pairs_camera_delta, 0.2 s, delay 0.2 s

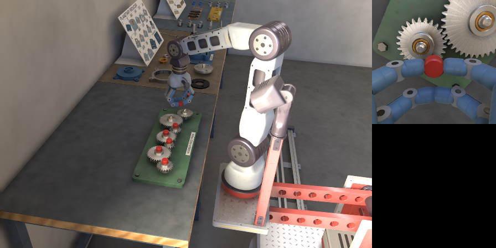R -31 -87 1490, -3 83 56, -91 21 -36, 16, tips 19 -16 131, 18 16 131, -18 5 131, -18 -5 130. Base. Camera 826, 3 -83 -55

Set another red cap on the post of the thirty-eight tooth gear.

position x=-40 y=+27 z=-42 rotation rx=-0.4 ry=-0.2 rz=+0.2 grip=-15 thumb thumb_x=+0 thumb_y=+9 thumb_z=-5 index index_x=+0 index_y=-16 index_z=-9 middle middle_x=+0 middle_y=-15 middle_z=-9 ring ring_x=+0 ring_y=+14 ring_z=-9 | base forward=+0 left=+0 turn_left=+0.0
